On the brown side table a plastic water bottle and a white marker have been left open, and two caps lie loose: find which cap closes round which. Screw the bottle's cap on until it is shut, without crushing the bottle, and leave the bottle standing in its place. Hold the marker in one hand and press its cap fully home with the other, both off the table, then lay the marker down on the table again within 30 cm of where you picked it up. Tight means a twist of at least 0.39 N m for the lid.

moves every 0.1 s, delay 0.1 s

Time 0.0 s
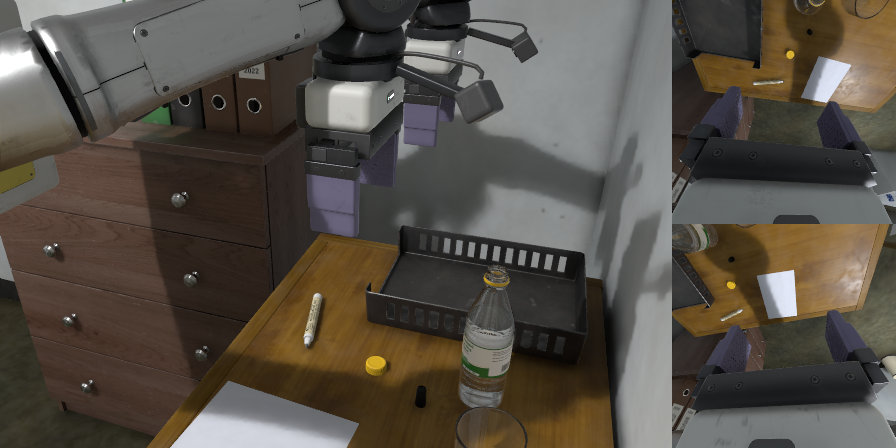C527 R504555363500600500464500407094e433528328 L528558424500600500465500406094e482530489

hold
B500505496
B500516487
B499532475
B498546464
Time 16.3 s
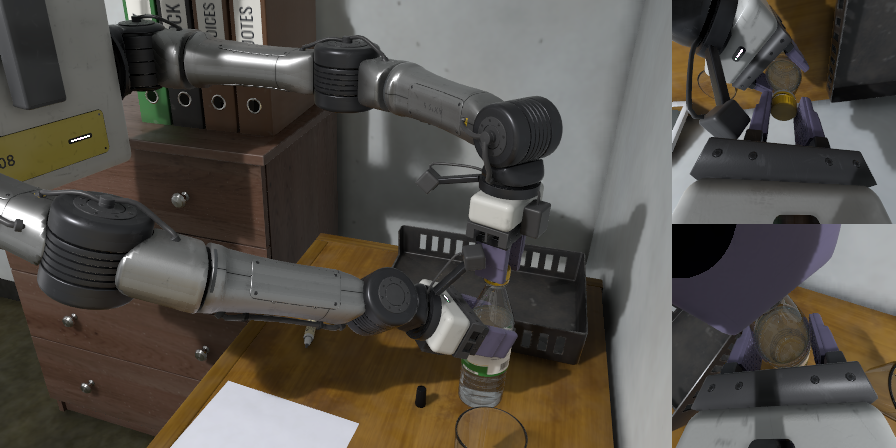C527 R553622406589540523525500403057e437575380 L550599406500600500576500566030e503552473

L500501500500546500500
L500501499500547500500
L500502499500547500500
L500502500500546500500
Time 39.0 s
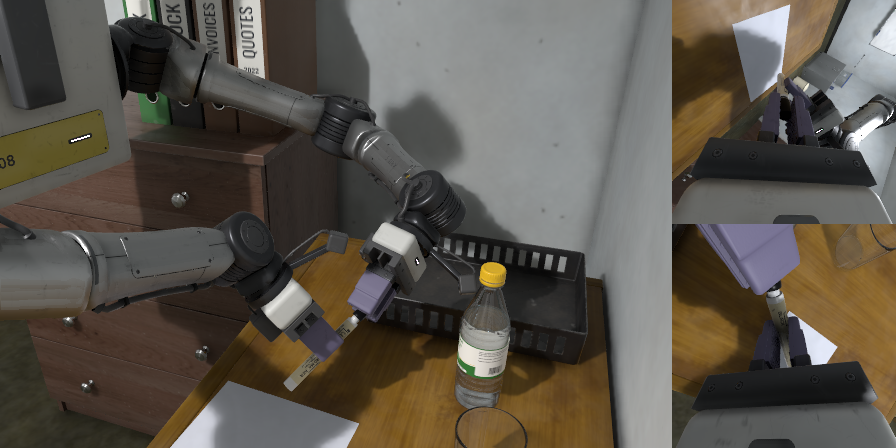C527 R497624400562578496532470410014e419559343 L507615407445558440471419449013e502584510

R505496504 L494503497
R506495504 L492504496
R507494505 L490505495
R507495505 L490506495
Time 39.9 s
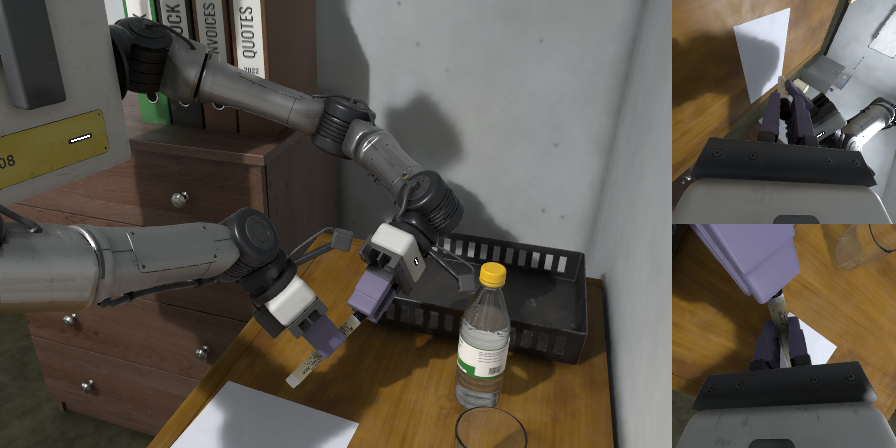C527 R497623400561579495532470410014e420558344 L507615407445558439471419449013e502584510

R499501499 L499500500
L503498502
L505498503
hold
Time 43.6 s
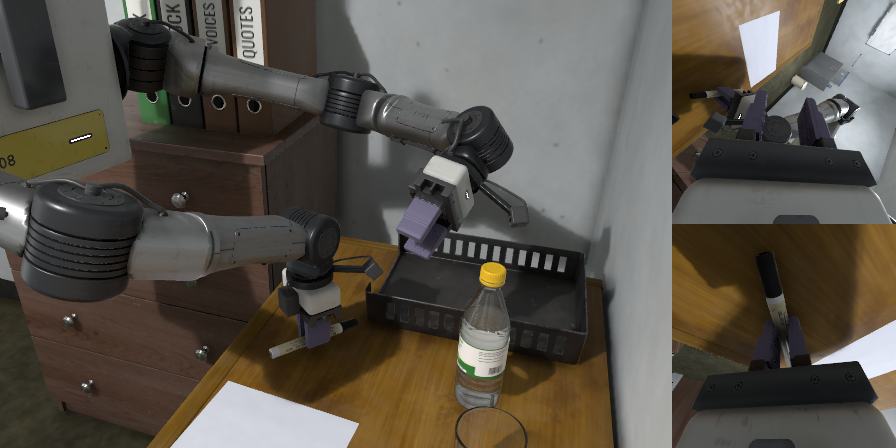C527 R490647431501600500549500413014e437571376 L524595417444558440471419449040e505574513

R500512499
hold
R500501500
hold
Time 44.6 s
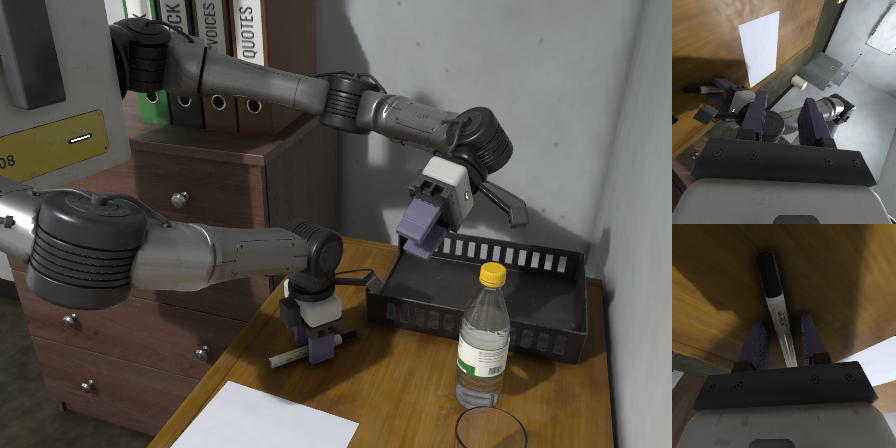C527 R490650430501600501549500413040e436573376 L524595417444558440471419449040e505574513

R500495500
R500488500
R501477500
R501468499
R500463500
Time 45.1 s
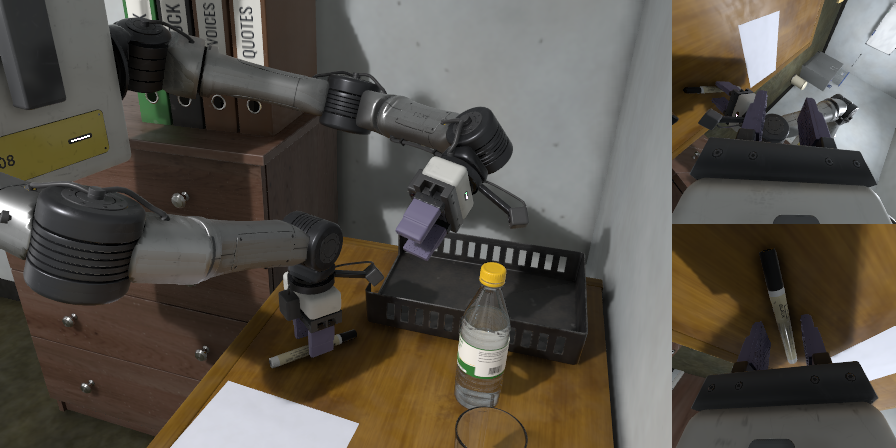C527 R490643431501600501549500413040e437567374 L524595417444558440471419449040e505574513

R500464500
R500470500
R500479500
R500488500
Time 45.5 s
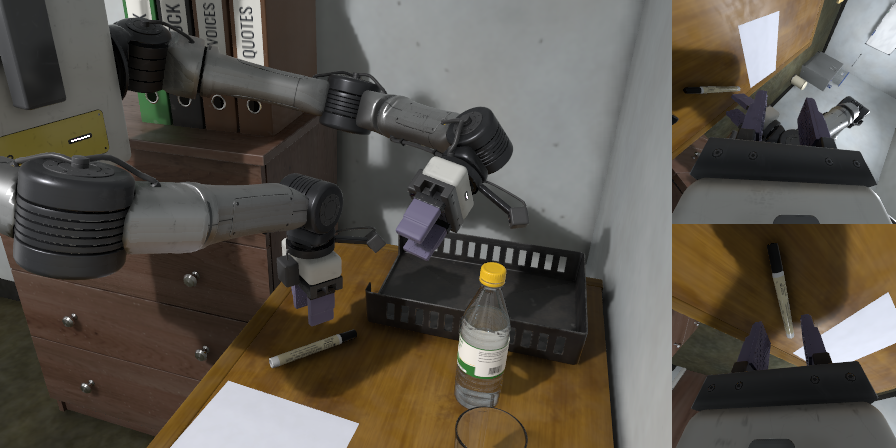C527 R490631430501600501549500413040e437561372 L524595417444558440471419449040e505574513

hold
hold
hold
R500500500
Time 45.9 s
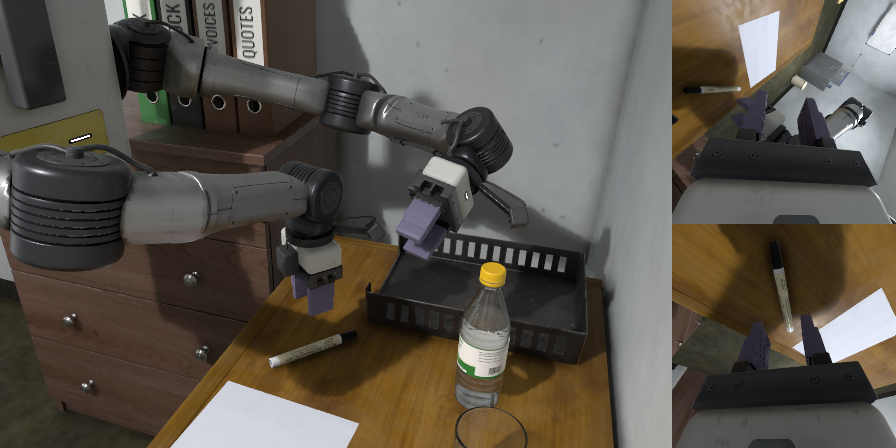C527 R490628430501600501549500413040e437559372 L524595417444558440471419449040e505574513

hold
hold
hold
hold
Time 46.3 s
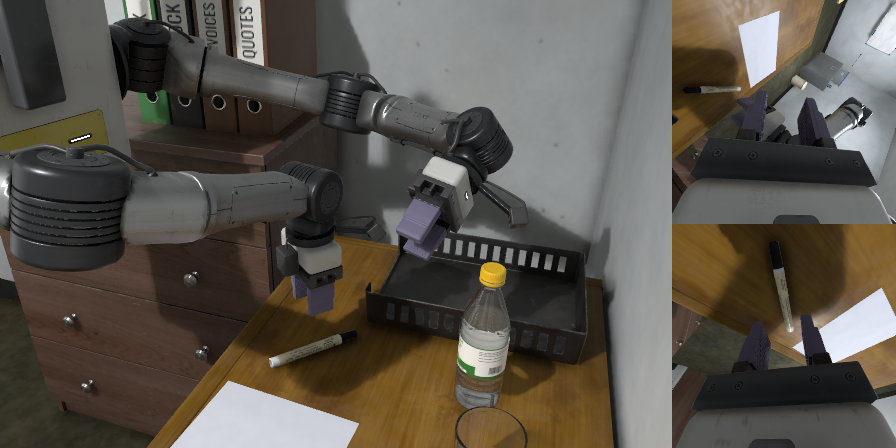C527 R490628430501600501549500413040e437559372 L524595417444558440471419449040e505574513

hold
hold
hold
hold
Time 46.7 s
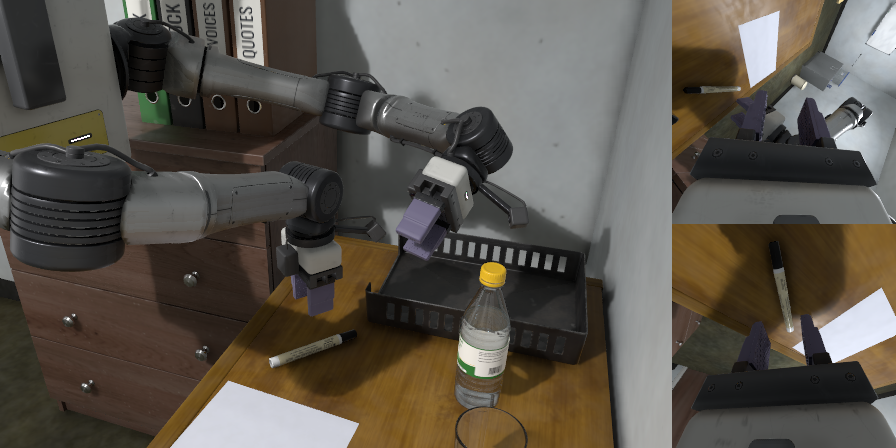C527 R490628430501600501549500413040e437559372 L524595417444558440471419449040e505574513

done
